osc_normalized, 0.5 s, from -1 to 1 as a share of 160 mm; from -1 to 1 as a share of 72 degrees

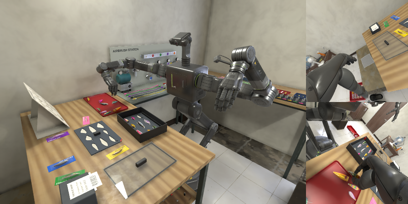R 459 -354 148, 5 0 -100, -25 97 -1, 4, tips 15 33 124, 16 59 125, 6 45 63, -10 43 56, -22 42 51. L 351 490 330, 0 0 -100, -98 -17 0, 96, tips 15 12 123, 21 -106 124, 4 -106 125, -13 -107 122, -28 -104 102. Base. Camera 995 800 625, -58 -71 -41, -77 63 0

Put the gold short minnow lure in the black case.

[-0.203, 0.568, -0.009, 0.010, -0.011, 0.513, 1.00, 0.000, 0.000, 0.000, 0.000, 0.000, 0.000, 0.000, 0.000, 0.000, 0.000, 0.000, 0.000, 0.000, 0.000, 0.000, 0.002, 0.003, -0.002, 0.000, 0.000, 0.000, -1.00, 0.000, 0.000, 0.000, 0.000, 0.000, 0.000, 0.000, 0.000, 0.000, 0.000, 0.000, 0.000, 0.000, 0.000, 0.000, 0.000, 0.000, 0.000]
